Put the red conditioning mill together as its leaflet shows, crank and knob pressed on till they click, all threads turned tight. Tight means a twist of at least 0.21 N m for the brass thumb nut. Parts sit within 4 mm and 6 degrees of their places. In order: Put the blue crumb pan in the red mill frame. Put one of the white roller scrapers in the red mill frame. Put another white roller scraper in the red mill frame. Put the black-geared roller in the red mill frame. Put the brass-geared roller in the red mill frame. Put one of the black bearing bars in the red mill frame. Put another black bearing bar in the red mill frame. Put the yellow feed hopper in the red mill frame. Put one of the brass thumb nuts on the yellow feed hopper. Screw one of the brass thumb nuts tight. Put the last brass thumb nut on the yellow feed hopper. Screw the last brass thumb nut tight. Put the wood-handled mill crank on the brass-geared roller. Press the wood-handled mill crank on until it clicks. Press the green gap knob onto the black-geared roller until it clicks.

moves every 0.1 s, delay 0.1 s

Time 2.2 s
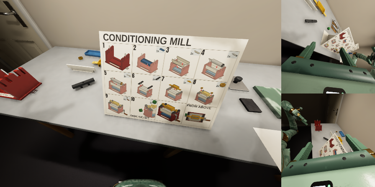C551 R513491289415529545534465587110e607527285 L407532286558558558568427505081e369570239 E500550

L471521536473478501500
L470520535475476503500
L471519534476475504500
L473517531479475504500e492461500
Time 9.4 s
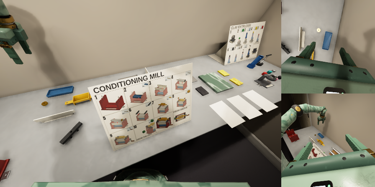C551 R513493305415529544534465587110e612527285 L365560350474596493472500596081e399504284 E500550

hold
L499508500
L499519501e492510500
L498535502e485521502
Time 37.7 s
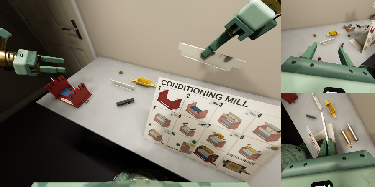C551 R549538320468591527565500576004e617526276 L416562341578544545550501413070e359543244 E500550

B511560519
B512563520
B512566521
B513568522
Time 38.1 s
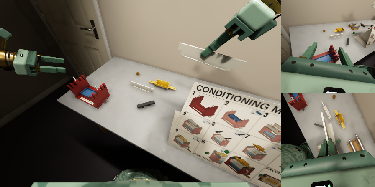C551 R549538320468591527565500576004e616526277 L416562341578544545550501413070e359543244 E500550

B513570523
B513571523
B513571523
B513570522
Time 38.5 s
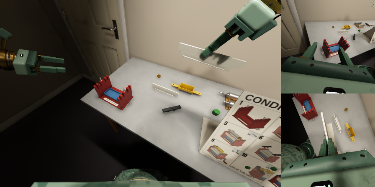C551 R549538320468591527565500576004e616526277 L416562341578544545550500413070e359543244 E500550

B512568522
B512566521
B512563520
B511559519
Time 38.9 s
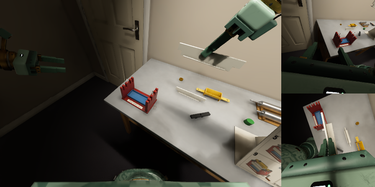C550 R549538320468591527565500576004e617526277 L416562341578544545550501413070e359543244 E500550

B510555518
B510551517
B509545515
B507539513
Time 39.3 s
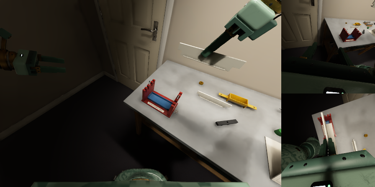C550 R549538320468591527565500576004e618526276 L417562341578544545550501413070e361543244 E500550

B506533510
B505526508
B504519506
B503513504
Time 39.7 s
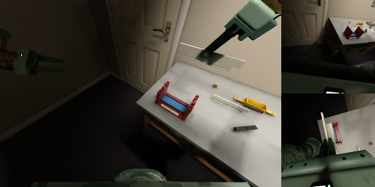C551 R549538320468591527565500576004e620526276 L417562341578544545550500413070e362543244 E500550

hold
hold
hold
hold
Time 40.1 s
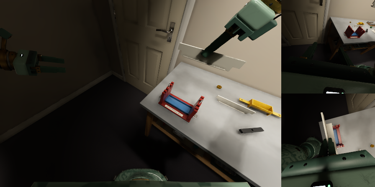C551 R549538320468591527565500576004e620526275 L416562341578544545550501413070e363543244 E500550

hold
hold
hold
R500515500
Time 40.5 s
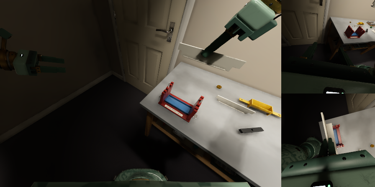C551 R549538320468591527565500576004e621526275 L416562341578544545550501413070e363543244 E500550

R498532501
R498546502
R498553502
R497558501
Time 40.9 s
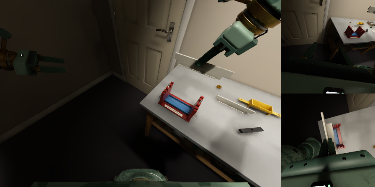C551 R549552321468591527565500576004e623535273 L416562341578544545550500413070e363543244 E500550

R497558501
R497557501
R498554501
R499543500
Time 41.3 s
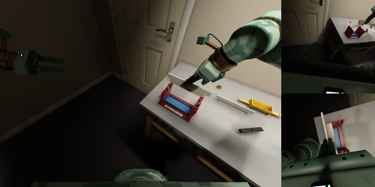C551 R547577322468591527565501576004e625547271 L416562341578544545550501413070e363543244 E500550

R499529500
R500514499
hold
hold
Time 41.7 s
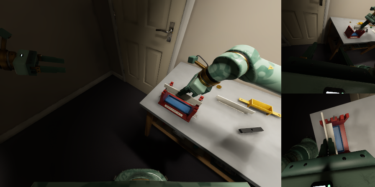C551 R547588322468591527565500576004e625550269 L416562341578544545550501413070e363543244 E500550

R500499500
hold
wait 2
R499502497500499499500
R498505495499499498500
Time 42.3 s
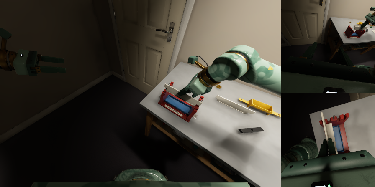C551 R547588322468591527565500576004e625550270 L416562341578544545550501413070e363543244 E500550

R498509495498499497500
R499512497497500497500
R500515499498500497500
R500515499
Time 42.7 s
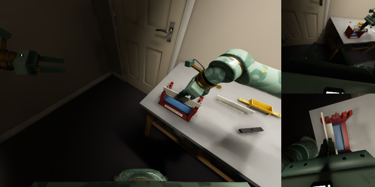C551 R546593321471593524564500577004e624552271 L416562341578544545550501413070e363543244 E500550

R500512500
R500509500
R499506500
R498504501
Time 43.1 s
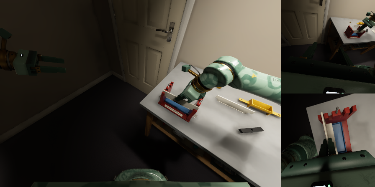C551 R546598321472593523564500577004e623553271 L416562341578544545550501413070e363543244 E500550

R499504500
R499506500501500501500
R500507500502500503500
R501505500503500504500
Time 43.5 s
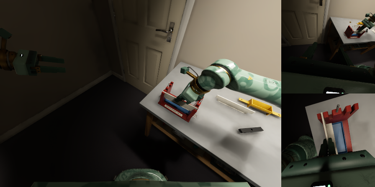C550 R546600321472593524564500577004e624555270 L416562341578544545550501413070e363543245 E500550

R501504499503500503500
R500503499502500502500
hold
hold
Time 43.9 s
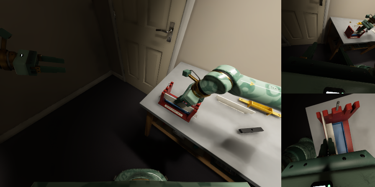C550 R546602321468591527564500577004e625556268 L416562341578544545550501413070e363543244 E500550

hold
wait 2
R500501500500500500515
hold
hold
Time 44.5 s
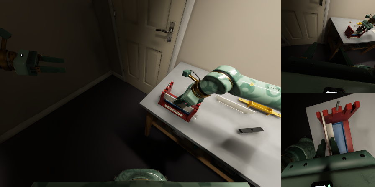C551 R546602321468591527564500577019e625556267 L416562341578544545550501413070e363543244 E500550

hold
R501496499
R502491498
R503483498500501500500
R506475497499502500500
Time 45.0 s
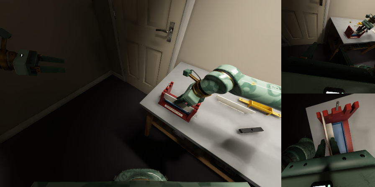C551 R547600320468591527564500577019e626554267 L416562341578544545550501413070e363543244 E500550

R511474500496507498513
R518479504492514497500
R524486509489521496500
R529491512486526495500
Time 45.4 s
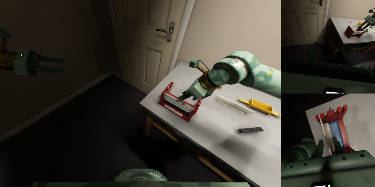C551 R552590321474593524575504567032e626549268 L416562341578544545550501413070e363543244 E500550

R532493514485529494500
R532493514486530493500
R531493513488530492500
R531493513489530491500
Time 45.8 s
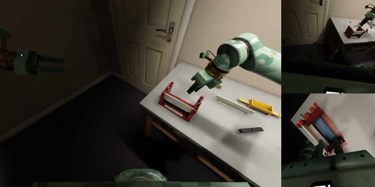C551 R566587327489599512595507529032e624545273 L416562341578544545550501413070e363543244 E500550

R531494513490531490500
R531494513491531489500
R530493513492531488500
R530492513492531488500
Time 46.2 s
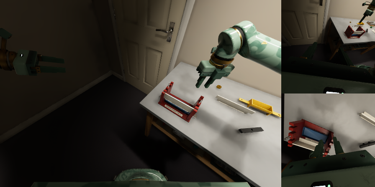C551 R579584333505600498599495485032e620540278 L416562341578544545550501413070e363543244 E500550

R530493513494530487500e486481515
R529493513496530485500e486475512
R529494511499530484500e486475511
R529497507501530483500e489481507
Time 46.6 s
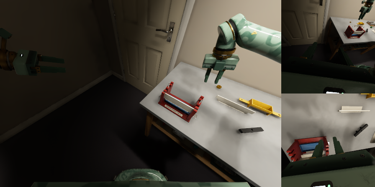C551 R591581338519597484580475445032e614531283 L416562341578544545550501413070e363543244 E500550

R530502501503529482500e492487506
R530507496504528481500e496491502
R529510493505528482500e499496500
R528510492506528482500e499497500
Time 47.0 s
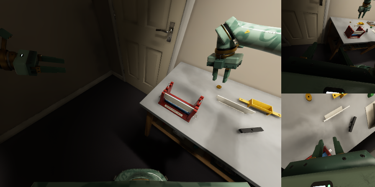C551 R603583338535591477542462417032e612527285 L416562341578544545550501413070e363543244 E500550

R529511491507528482500e499500502
R528510492507527482500e500505501
R527510491508526482500e500506502
R526510491509526481500e498503503
